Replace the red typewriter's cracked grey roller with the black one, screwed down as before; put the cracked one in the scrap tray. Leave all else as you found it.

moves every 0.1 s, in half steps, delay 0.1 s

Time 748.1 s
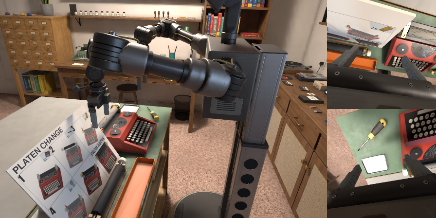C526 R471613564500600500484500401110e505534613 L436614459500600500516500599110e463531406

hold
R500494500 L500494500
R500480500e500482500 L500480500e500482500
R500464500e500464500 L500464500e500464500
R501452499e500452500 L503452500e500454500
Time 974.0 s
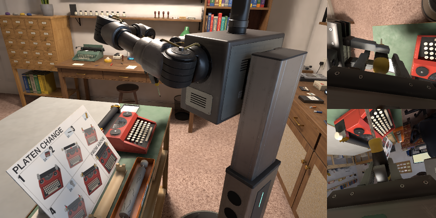C526 R490597555463548420591500458033e577551586 L491599558519590539461543418056e446524481

L483432467
L472422455
R500500497 L460424445e470444438
R500508500506498500500 L440448435e458462425
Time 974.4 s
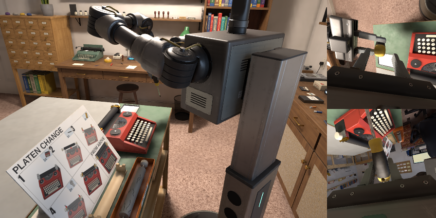C526 R490597555463548420591500458033e577551586 L486583550518590539461543418056e440513470

R500518500513496502500 L425474428
R499534501525492504500 L419492427
R498550504535486503500 L415496429
R500566506547480503500 L422498433
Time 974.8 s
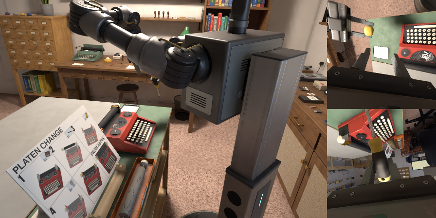C526 R490604555467560427593508464033e574549585 L469580535518590539461543418056e430512452

R501574507554476502500 L433498439
R504578507557474502500 L452498457
R502578509557470499500 L473500473
R502578511554468497500e445476469 L488500490
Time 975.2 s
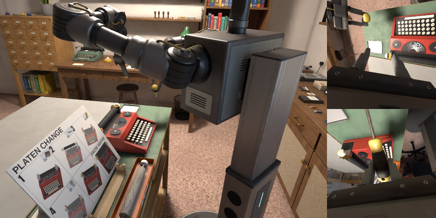C526 R490621556478584450598519489033e566544582 L458579525519590539461543418056e425514440

R502576511551468494500
R504574510551466491500
R504574510550464489500
R502580509546466488500
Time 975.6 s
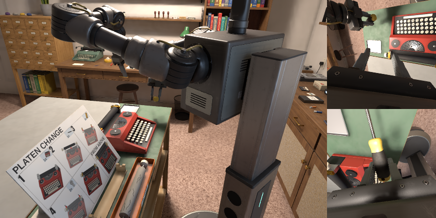C526 R491635559490597476598514516033e556542576 L458579525519590539461543418056e424514440

R501586507539470486500
R501588504526480490500
R501586501
R501570501
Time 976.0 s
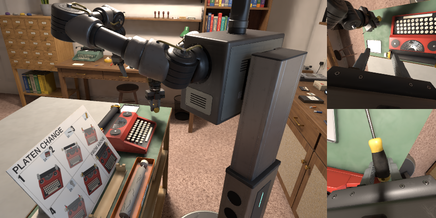C526 R491655560501600498593500536033e542552563 L458579524519590539461543418056e425514440

R501550501501500501500
R501534499
R500526497
R500512500
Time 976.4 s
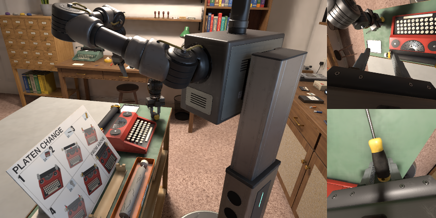C526 R491663560501600499593500536033e541557561 L458579525519590539461543418056e425514440

hold
hold
hold
hold
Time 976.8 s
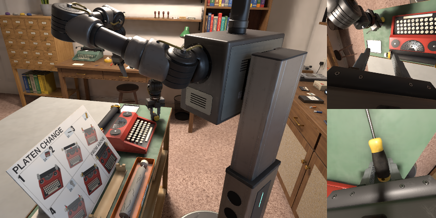C526 R491664560500600499593500536033e541559560 L458579525519590539461543418056e425514440

R500500500500500500527
hold
hold
hold
hold
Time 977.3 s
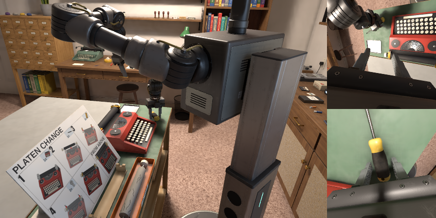C526 R491664560500600499593500536060e541559560 L458579525519590539461543418056e425514440

hold
R501498499
R501490499
R500476500
R500452500
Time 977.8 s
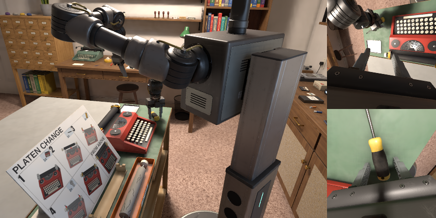C526 R491662560500600499593500536060e542557561 L458579525519590539461543418056e425514440

R500428500e508440517
R507410499
R517402498
R526400495
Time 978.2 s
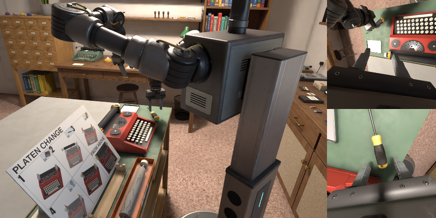C526 R492645560500600499593500536060e545543566 L458579525519590539461543418056e424514440

R533402494
R534412496
R531424496
R523446495
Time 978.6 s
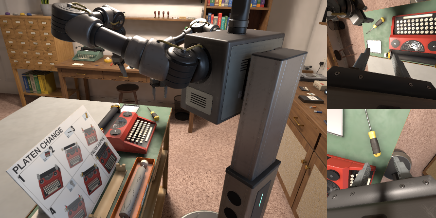C526 R498628559500600499593500536060e551532571 L458579525519590539461543418056e424514440

R513466496e510470502
R507484499
hold
R500500500
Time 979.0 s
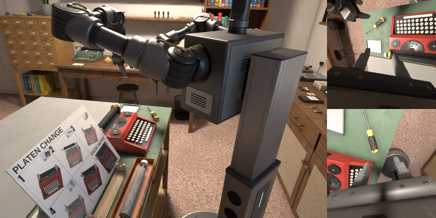C526 R501621558500600499593500536060e555525573 L458579525519590539461543418056e424514440

hold
hold
hold
hold
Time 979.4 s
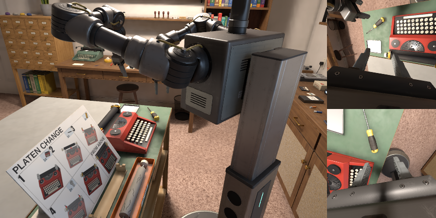C526 R501621559500600499593500536060e554525572 L458579525519590539461543418056e424514440

hold
hold
hold
hold
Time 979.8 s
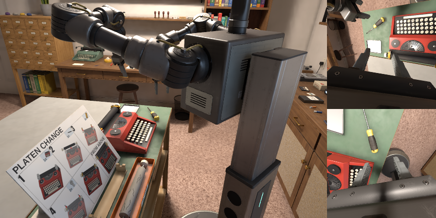C526 R501621559500600499593500536060e554525572 L458579525519590539461543418056e424514440

done
